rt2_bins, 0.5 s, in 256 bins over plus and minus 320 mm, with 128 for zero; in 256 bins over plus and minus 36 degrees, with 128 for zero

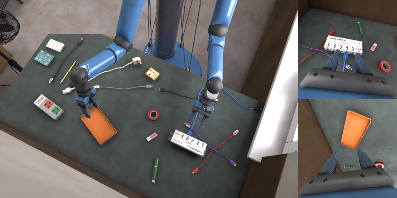R 488 -560 991, 43 -3 -90, -74 56 -37, 62. L 658 -72 931, 60 -48 -64, -63 -78 -1, 49. Base. Camera 843 -351 2094, -30 7 -95, 23 97 0

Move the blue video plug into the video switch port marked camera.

0 128 128 114 128 128 128 88 128 128 114 128 128 128 122 128 128 128
